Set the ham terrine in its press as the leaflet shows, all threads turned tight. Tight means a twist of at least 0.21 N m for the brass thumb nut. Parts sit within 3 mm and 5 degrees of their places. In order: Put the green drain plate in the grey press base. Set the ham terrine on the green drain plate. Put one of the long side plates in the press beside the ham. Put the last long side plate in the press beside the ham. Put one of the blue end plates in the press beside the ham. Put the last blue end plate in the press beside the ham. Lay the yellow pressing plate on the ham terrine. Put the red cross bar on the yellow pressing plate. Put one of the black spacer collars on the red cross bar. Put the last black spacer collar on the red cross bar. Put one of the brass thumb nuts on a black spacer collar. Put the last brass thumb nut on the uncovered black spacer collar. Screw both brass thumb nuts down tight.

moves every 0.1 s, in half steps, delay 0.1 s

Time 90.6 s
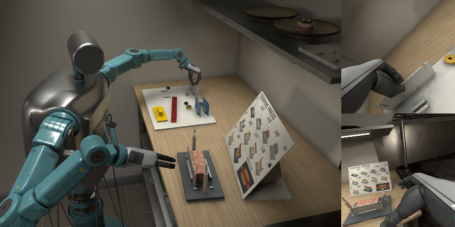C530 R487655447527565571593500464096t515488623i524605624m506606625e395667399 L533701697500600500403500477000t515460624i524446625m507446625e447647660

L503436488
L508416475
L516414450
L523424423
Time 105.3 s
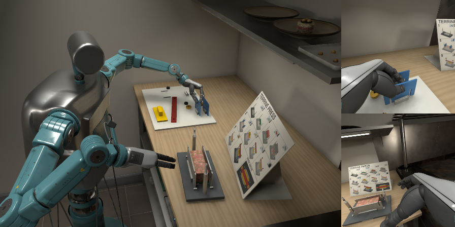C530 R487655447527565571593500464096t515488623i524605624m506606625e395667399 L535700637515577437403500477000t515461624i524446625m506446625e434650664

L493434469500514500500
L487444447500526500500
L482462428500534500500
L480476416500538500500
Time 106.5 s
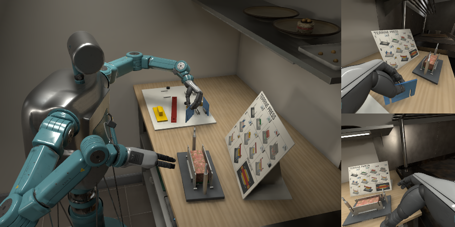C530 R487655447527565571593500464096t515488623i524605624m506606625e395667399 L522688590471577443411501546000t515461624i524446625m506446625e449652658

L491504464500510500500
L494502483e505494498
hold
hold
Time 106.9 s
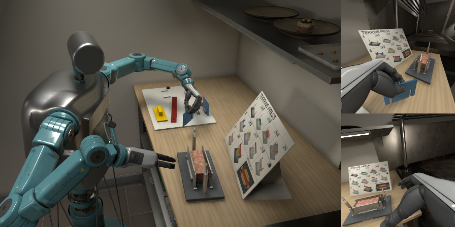C530 R487655447527565571593500464096t515488623i524605624m506606625e395667399 L521688585468577444413501550000t515461624i524446625m506446625e451652657

hold
B501499499
B507495494
B518487485
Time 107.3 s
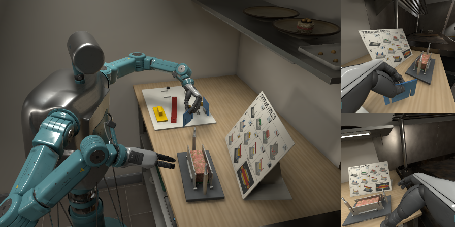C530 R487655446528565571593499464096t515488623i524605624m506606625e395667398 L522688584468577444414501550000t515461624i524446625m506446625e453652656

B531478475
B540471468
L504500495 B545468464
B544468464
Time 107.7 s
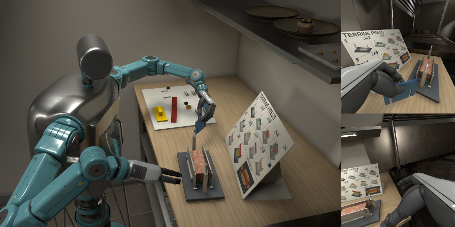C530 R494655423534565568589500455096t515488623i524605624m506606625e397667385 L541688558463577448419500558000t515461624i524446625m506446625e479652636

B540471467
B532476473
B521485482
B508494493
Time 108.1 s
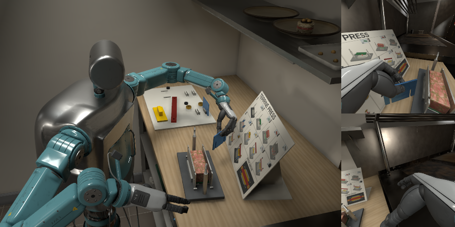C530 R498656402540564565585500448096t515488623i524605624m506606625e398667372 L556688532459577451424500565000t515461624i524446625m506446625e500652616

hold
hold
hold
hold
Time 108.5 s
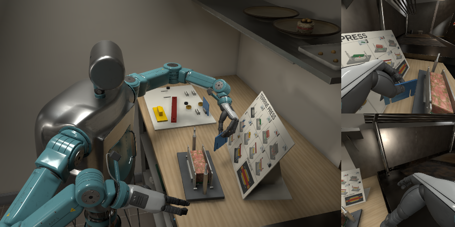C530 R497655403540565565585500448096t515488623i524605624m506606625e398667372 L555688533459577451424501565000t515461624i524446625m506446625e500652616

hold
hold
Lt503488496
hold
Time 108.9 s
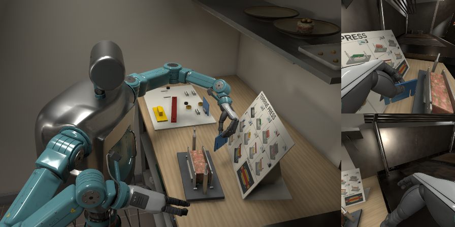C530 R497655403540565565585500448096t515488623i524605624m506606625e398667372 L555688533459577451424501565000t515461624i524446625m506446625e500652616

hold
hold
L501494486500502500500
L501486467500506500500
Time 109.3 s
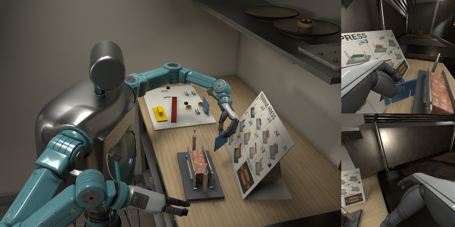C530 R497655403540565565585500448096t515488623i524605624m506606625e398667372 L555688532459577451424500565000t516461624i524446625m506446625e501652615

L506476442500514500500
L510470422500522500500
L507468407500528500500
L500466402500534500500
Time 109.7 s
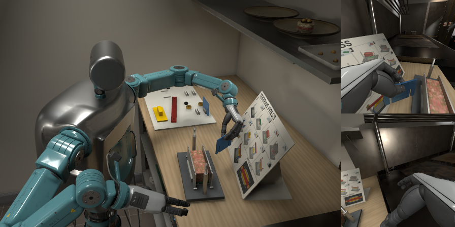C530 R497655403540565565585500448096t515488623i524605624m506606625e398667372 L556682517452577458435500576000t516461624i524446625m506446625e512652604

L487466403500536500500e559488410
L476468409500536500500e548484414
L464474419500536500500e537488422
L450480426498538500500e529494428
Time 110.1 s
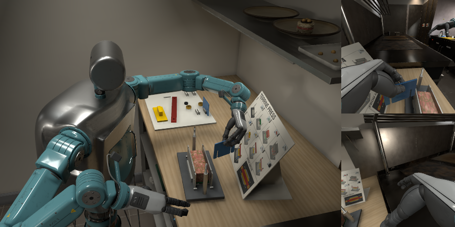C530 R497655403540565565585500448096t515488623i524605624m506606625e398667372 L551676498442577473457500590000t516461624i524446625m506446625e522650586

L436486434498538500500
L428496444500536500500
L429510459500530500500
L438522473500522500500
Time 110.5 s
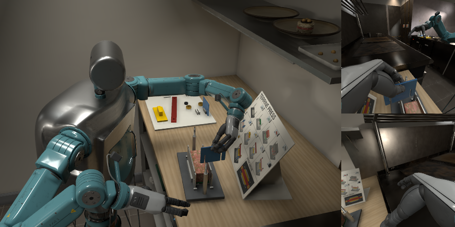C530 R497655403540565565585500448096t515488623i524605624m506606625e398667372 L537675487437577488482500598000t516461624i524446625m506446625e526650575

L462528488500512500500t501489496
L482526496500506500500
L496516499
hold
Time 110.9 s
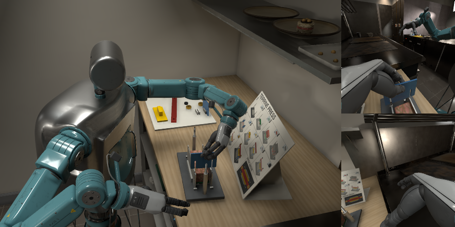C530 R497655403540565565585500448096t515488623i524605624m506606625e398667372 L531680485436577492488500599000t515461624i524446625m506446625e526653574

hold
hold
L502508500495500503500
L504514499493498505500
L504518501495498503500
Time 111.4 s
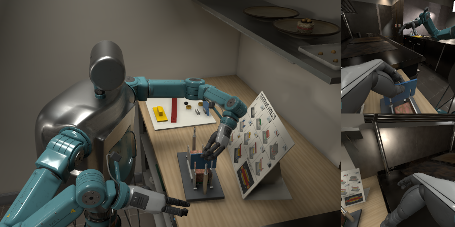C530 R497655403540565565585500448096t515488623i524605624m506606625e398667372 L532681485435576491488502599000t515461624i524446625m506446625e525655574

L500518500
L498526500
L500532500e498510502
L502532500e498508500
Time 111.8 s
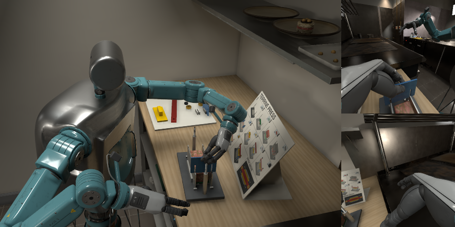C530 R497655403540565565585500448096t515488623i524605624m506606625e398667372 L532686485435575489488503599000t515461624i524446625m506446625e525658575

L500528500e498510500
L498524498e498510498
L500520500
L500518500
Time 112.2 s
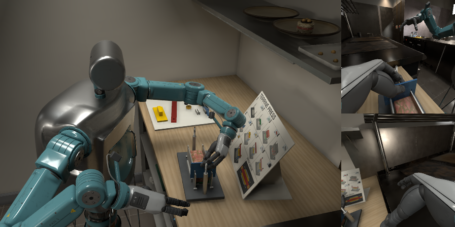C530 R497655403540565565585500448096t515488623i524605624m506606625e398667372 L532692485435575489488503599000t515461624i524446625m506446625e525660574

L500522500
L500524500
L500522500
L500520500
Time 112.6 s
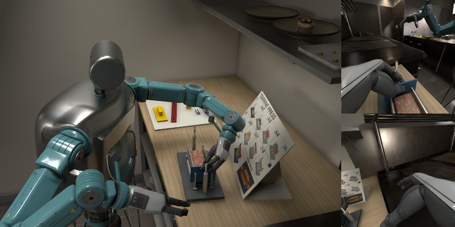C530 R497655403540565565585500448096t515488623i524605624m506606625e398667372 L532696485435575489488503599000t515461624i524446625m506446625e524662574

L500516500
L500510500
L500506500
L500504500
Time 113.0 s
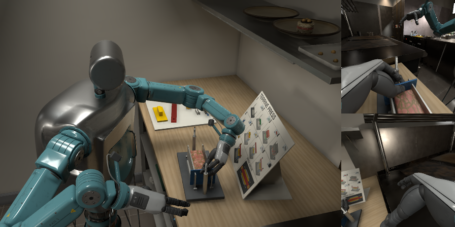C530 R497655403540565565585500448096t515488623i524605624m506606625e398667372 L532699485435575489488503599000t515461624i524446625m506446625e524664574

hold
hold
Lt501491497i499505498m500504498
L500498500t500497499i500502499m500501499
L500496500t500501500i500499500m500499500
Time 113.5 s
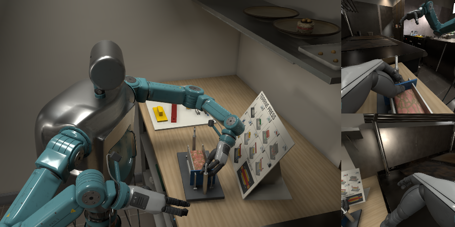C530 R497655403540565565585500448096t515488623i524605624m506606625e398667372 L532700485435575489488503599000t516461624i524446625m507446625e524664574

L502492500t500501500i500499500m500499500
L506478501t500502500i500498500m500498500
L511464506t500499500i499500500m499500500
L521454527500496500500t500503500i500496500m500497500
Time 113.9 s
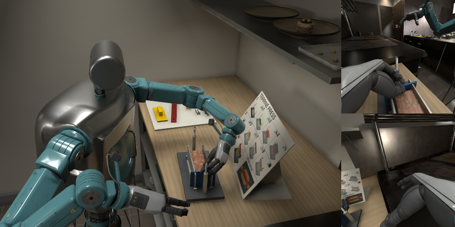C530 R497655403540565565585500448096t515488623i524605624m506606625e398667372 L532697485435575489488503599003t515463624i524444625m507444625e524662574

L528450553500490500500t500505500i500494500m500494500e495470546
L528456581500482500500i500494500e482472576
L526464599500476500500t500504500e468478594
L520472610500472500500e454482603
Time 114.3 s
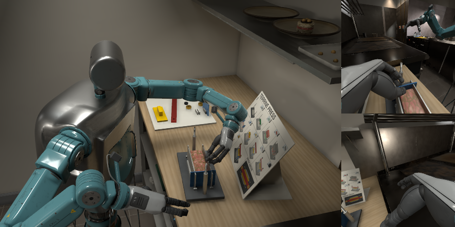C530 R497655403540564565585500448096t515488623i524605624m506606625e398667372 L538687498437575483478503597013t515467624i524439625m506439625e520657589

L516476611500470500500e444482601
L513482613502468500500
L511484615502468500500
L509488616502468500500
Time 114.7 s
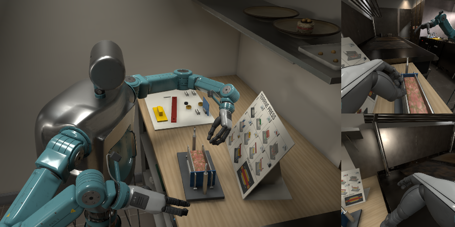C530 R497655403540564565585500448096t515488623i524605624m506606625e398667372 L542682521442576469456503590015t515469624i524438625m506438625e507653609

L507490616502468502500
L505492615500466502500
L504494607500468500500
L502496568502480500500
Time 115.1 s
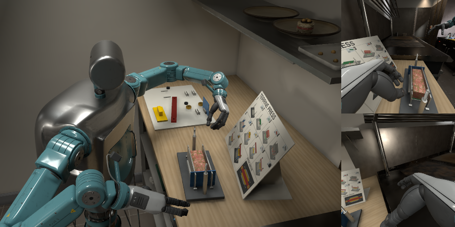C530 R497655403540564565585500448096t515488623i524605624m506606625e398667372 L543680545451575456435503576015t515469624i524438625m506438625e489649624

hold
hold
hold
hold
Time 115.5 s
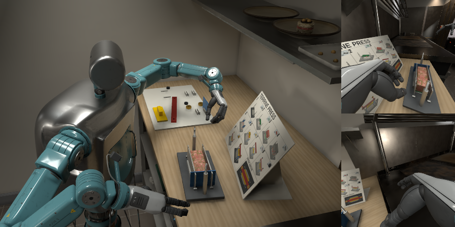C530 R498655403540564565585500448096t515488623i524605624m506606625e398667372 L544680551454576454431502572016t515469624i524438625m506438625e487648625

hold
Le498508500
hold
L500500500e503516496
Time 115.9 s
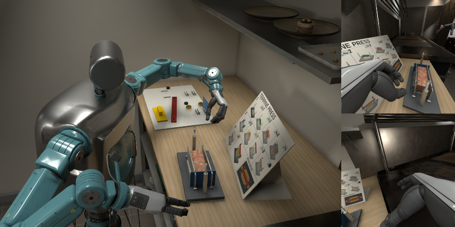C530 R497655403540565565585500448096t515488623i524605624m506606625e398667372 L544680551454576454431502572016t515469624i524438625m506438625e488649625

Le500520498
Le500522498
Le503522496
Le501526496
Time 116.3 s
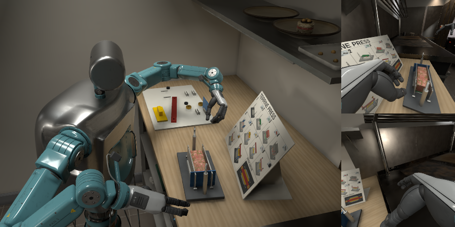C530 R497655403540565565585500448096t515488623i524605624m506606625e398667372 L544680551454576454431502572016t515469624i524438625m506438625e488654624

Le503526495
Le504534493
Le504544489
Le505550485
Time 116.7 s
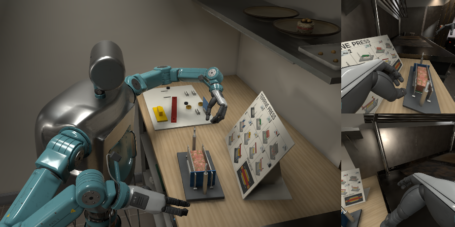C530 R497655403540565565585500448096t515488623i524605624m506606625e398667372 L544680551454576454431502573016t515469624i524438625m506438625e488661622

Le508554479
Le512562472
Le513564466
Le517564459
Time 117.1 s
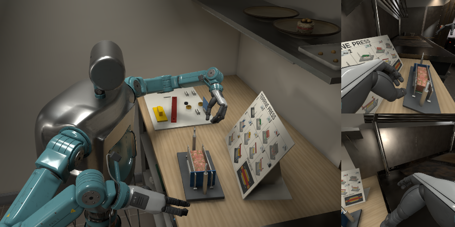C530 R497655403540565565585500448096t515488623i524605624m506606625e398667372 L544680551454576454431502572016t515469624i524438625m506438625e490674617

Le518564451
Le518552453
hold
hold
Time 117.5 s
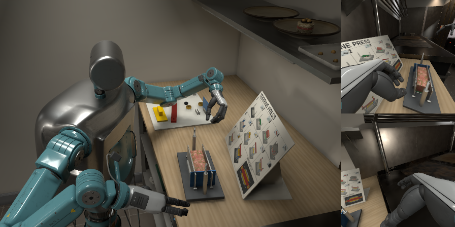C530 R497655403540565565585500448096t515488623i524605624m506606625e398667372 L544680551454576454431502572016t515469624i524438625m506438625e493684609

hold
L500498547500486500500
L503496597500472500500e449498538
L500496618500466500500
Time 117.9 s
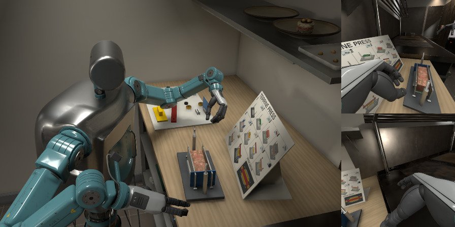C530 R498655403540564565585500448096t515488623i524605624m506606625e398667372 L544679557457576451426502567016t515469624i524438625m506438625e488683613

L500498616502464500500
L501500615502464500500
L498500616502464500500
L498504616502464500500
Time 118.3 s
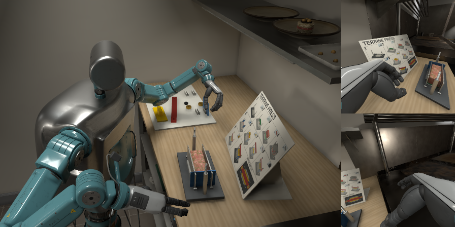C530 R497655403540564565585500448096t515488623i524605624m506606625e398667372 L545679581471576441411502546016t515469624i524438625m506438625e478684618

L498504616502464500500
L498506616502464502500
L499506614502464502500
L499510614502464500500
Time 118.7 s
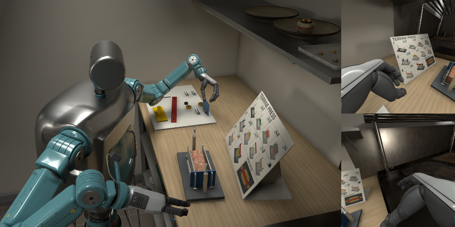C530 R497655403540564565585500448096t515488623i524605624m506606625e398667372 L545680606487576436402501521016t515469624i524438625m506438625e472683621

L497512614502464500500
L497516614502464502500
L500518610502464502500
L501524596502466500500
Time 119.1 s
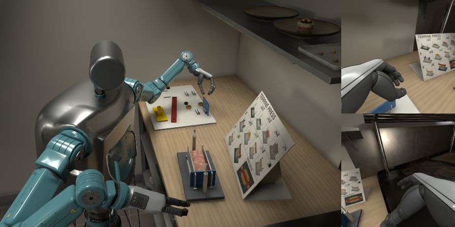C530 R497655403540564565585500448096t515488623i524605624m506606625e398667372 L545682630504576435400500494016t515469624i524438625m506438625e470681623

L501530576502472500500
L501532545502482500500
L503528517502492500500
L502518502
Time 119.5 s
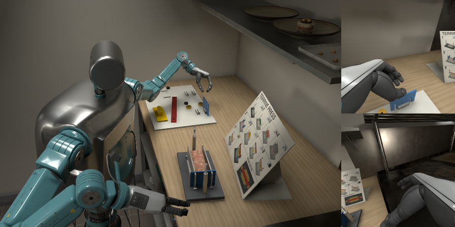C530 R497655403540564565585500448096t515488623i524605624m506606625e398667372 L545688643514576437403500478016t515469624i524438625m506438625e469681623

hold
hold
L500500500
L500504500
L503522495
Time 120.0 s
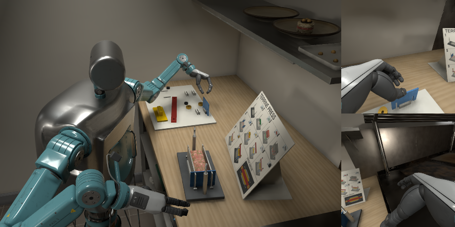C530 R497655403540565565585500448096t515488623i524605624m506606625e398667372 L546690643515577437403500477016t515469624i524438625m506438625e469682623

L506540489
L507546485
L505542487
L502534490
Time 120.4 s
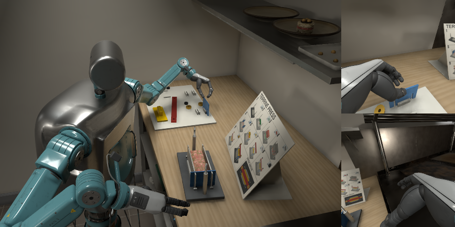C530 R497655403540565565585500448096t515488623i524605624m506606625e398667372 L547698641515577437403500477016t515469624i524438625m506438625e468686620

L502526492t500498500i500503500m500502500
L501518494t500495500i500505500m500505500
L501512496i500505500
L500506500t500496500i500505500m500505500
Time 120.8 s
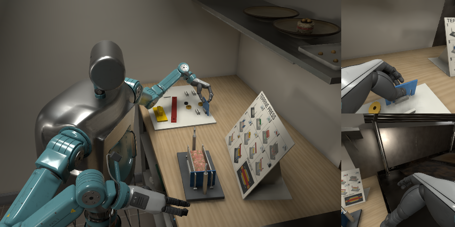C530 R497655403540565565585500448096t515488623i524605624m506606625e398667372 L547703640515577437403500477009t515466624i524441625m506441625e467689619

L500502500t500496500i500505500m500505500
Lt500496500i500505500m500505500
Lt500496500i500505500m500505500
Lt500496499i499502499m500501499
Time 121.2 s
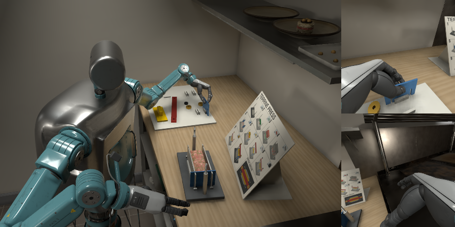C530 R497655403540565565585500448096t515488623i524605624m506606625e398667372 L547703639515577437403500477001t515463625i524446626m507446626e467689619

Lt501491497i498503498m499503498
Lt501487494i498505497m499505496
Lt501488495
L500498500t502488496i499507498m500507497
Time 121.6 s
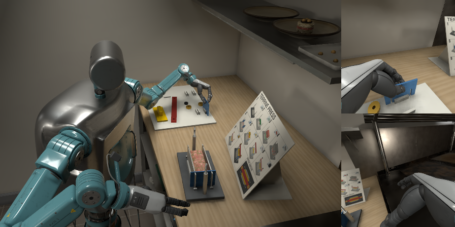C530 R497655403540565565585500448096t515488623i524605624m506606625e398667372 L547703639515577437403500477000t515461624i523447625m506447625e467689618

L500484500
L500466498
L499446487500504500500
L495432473500512500500
